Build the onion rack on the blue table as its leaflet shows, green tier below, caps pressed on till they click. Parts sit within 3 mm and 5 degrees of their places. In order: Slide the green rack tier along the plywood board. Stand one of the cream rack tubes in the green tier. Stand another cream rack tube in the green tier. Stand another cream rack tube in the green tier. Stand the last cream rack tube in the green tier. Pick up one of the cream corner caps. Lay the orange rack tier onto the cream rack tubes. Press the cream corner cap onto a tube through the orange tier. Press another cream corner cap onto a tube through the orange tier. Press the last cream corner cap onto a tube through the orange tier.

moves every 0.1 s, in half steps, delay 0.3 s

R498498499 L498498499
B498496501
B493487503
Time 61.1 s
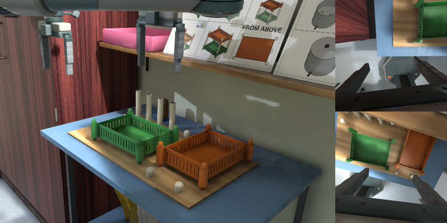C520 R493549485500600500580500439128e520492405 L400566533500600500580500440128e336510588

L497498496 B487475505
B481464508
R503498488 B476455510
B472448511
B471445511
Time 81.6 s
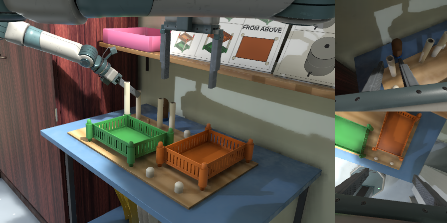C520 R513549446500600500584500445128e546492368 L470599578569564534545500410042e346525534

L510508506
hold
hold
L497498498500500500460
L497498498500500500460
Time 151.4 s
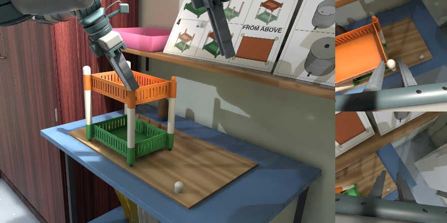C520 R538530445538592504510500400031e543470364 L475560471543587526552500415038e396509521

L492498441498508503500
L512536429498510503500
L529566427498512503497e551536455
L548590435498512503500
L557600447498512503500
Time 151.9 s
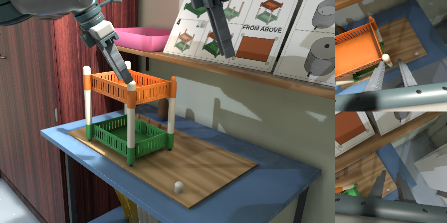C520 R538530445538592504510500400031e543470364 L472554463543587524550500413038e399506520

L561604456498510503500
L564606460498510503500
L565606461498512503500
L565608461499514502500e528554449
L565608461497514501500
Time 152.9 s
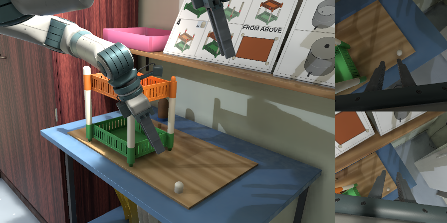C520 R538530445538592504510500400031e543470364 L498598443540590515534500406035e416528498

L518528489
hold
hold
hold
hold
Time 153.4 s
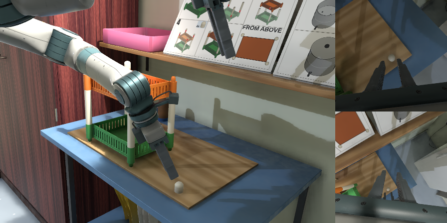C520 R538530445538592504510500400031e543471364 L507612438540591512529500404035e420535488

L504506500
L510518503
L516536504
L521548507
L519546506
L516538504
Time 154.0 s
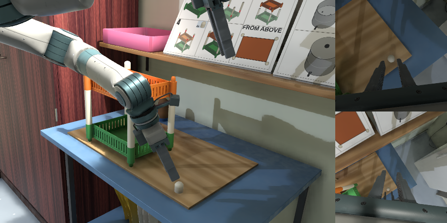C520 R538530445538592504510500400031e543471364 L508613438540591512529500404035e420537487

L512526502
L508520502
L503512502
hold
hold
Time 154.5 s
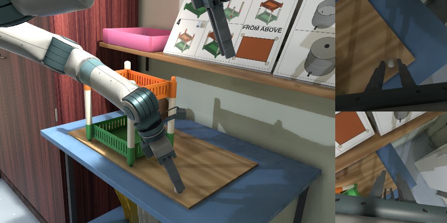C520 R538530445538592504510500400031e543471364 L512622439540591512529500404035e421541483

L498498499501500498465
hold
hold
hold
hold
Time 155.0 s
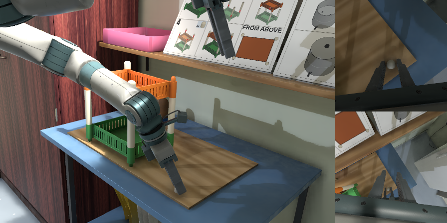C520 R538530445538592504510500400031e543470364 L513624439540591512529500404024e420542482

hold
L490484497e501488507
L484470496e501480514
L477454496
L474444497
L478426515499498502500
L483412534499494502500
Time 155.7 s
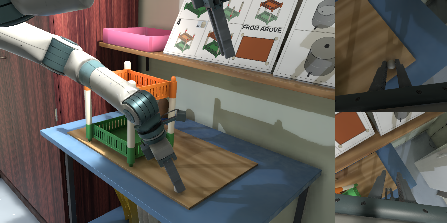C520 R538530445538592504510500400031e543470364 L512622439541590513529500404024e421541483

L488402558500492500500e491440552
L490396570500490500500
L494394579500490500500
L495394582500488500500
L496396585500488500500
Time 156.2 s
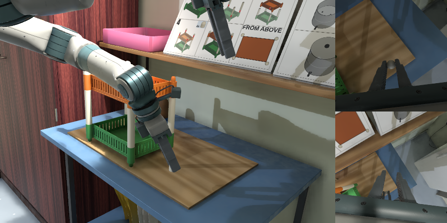C520 R538530445538592504510500400031e543470364 L508607443540591513531500405024e419533492

L495396587500488500500e481432547
L495396587500488500500
L494396588500488500500
L494398588500486500500
L493400590502486501500
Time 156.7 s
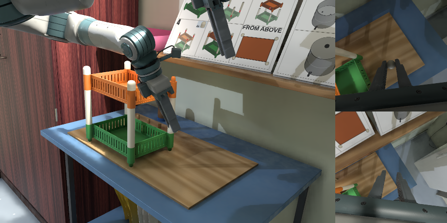C520 R538530445538592504510500400031e543470364 L507585461539591516539500408024e415519503

L494406596502484501500
L494412600503484499500e478444527
L495430607501482498500e476452526
L497448604501480498500
L498472589500482500500
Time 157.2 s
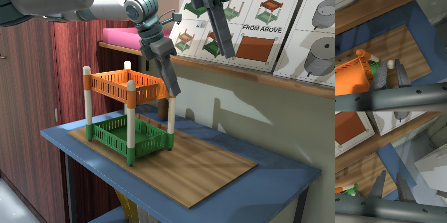C520 R538530445538592504510500400031e543470364 L507563481537591520548500412024e409505512

L500492562500488500500
L499500534
L498500512501496498500
L496498503
L496498500
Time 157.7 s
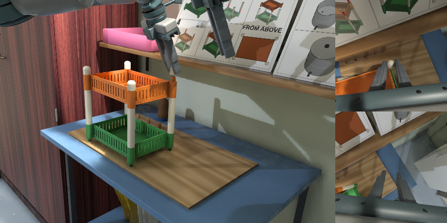C520 R538530445538592504510500400031e543471364 L507554501534591525558500419024e405499516

hold
hold
L497506501
L497514501
L497522501
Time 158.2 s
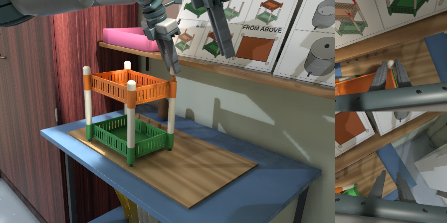C520 R538530445538592504510500400031e543471364 L507554503534590526560500420024e404499516

L498526499
L497528498
L497526498
L498522499
L497520501
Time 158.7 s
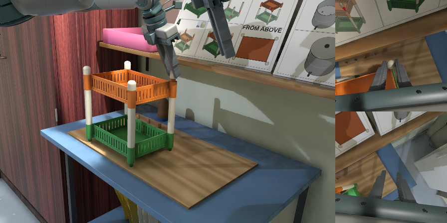C520 R538530445538592504510500400031e543471364 L507558503534590526560500420024e404501516

L497522501
L497518501
L497508501
L497496501
L497494501
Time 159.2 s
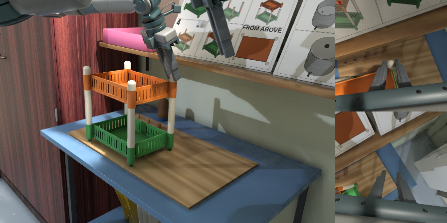C520 R537530445538592504510500400031e543471364 L507560503535590526560500420024e404503516

hold
hold
hold
L497494498
hold
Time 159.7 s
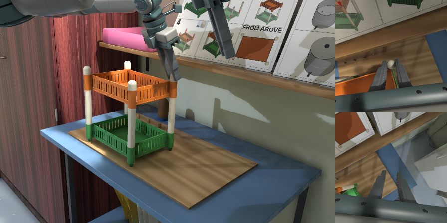C520 R538531445538592504510500400031e543471364 L507560503534590526560500420024e404503516

hold
L497500498
L497504498502500501514
hold
hold
hold
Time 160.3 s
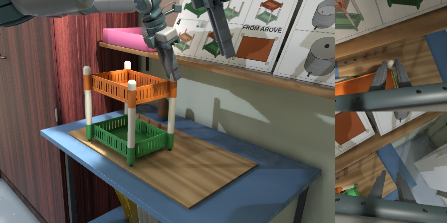C520 R538530445538592504510500400031e543471364 L507560503535590526560500420024e404503516

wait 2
L491486495
L486472492
L479452488e491472509
L470442488500504500522e486466513
L455434495499512502500e470458525
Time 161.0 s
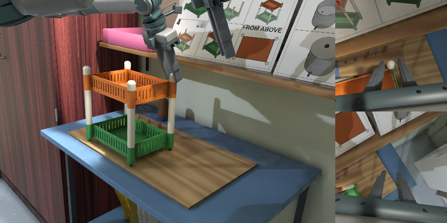C520 R538530445538592504510500400031e543471364 L507561503534590526560501420038e404503516

L440434505496520503500
L422430520497530505500
L410428530496536507500
L403426535496542507500
L401428534496542507500
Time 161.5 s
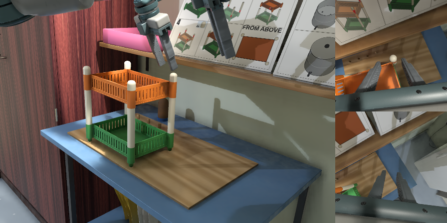C520 R538531445538592504510500400031e543471364 L500549501535591524555500417060e399496521

L407434530496540507500
L419442526499534506500
L439456519499526506500
L458470513500518504500
L475482507
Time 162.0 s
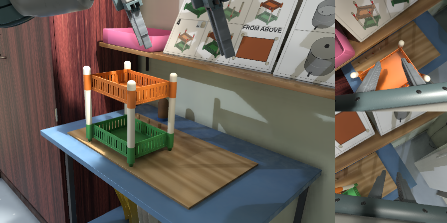C520 R538530445538592504510500400031e543471363 L481534508536592512530500404060e379489531

L489492503499504502500
hold
hold
hold
L496498500
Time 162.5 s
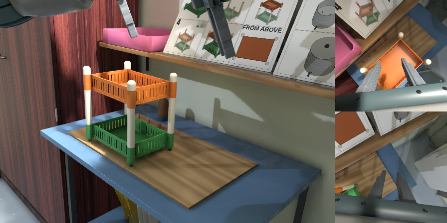C520 R538530445538592504510500400031e543471363 L472528511535593506517500401060e371487534

hold
hold
hold
hold
hold
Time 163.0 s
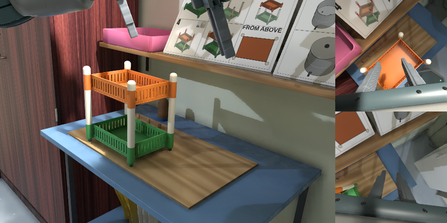C520 R538530445538592504510500400031e543471363 L472528511535594506517500401060e371487534

hold
hold
hold
hold
hold
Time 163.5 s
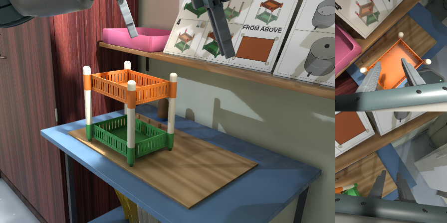C520 R538530445538592504510500400031e543471363 L472528511535594506517500401060e371487534

done
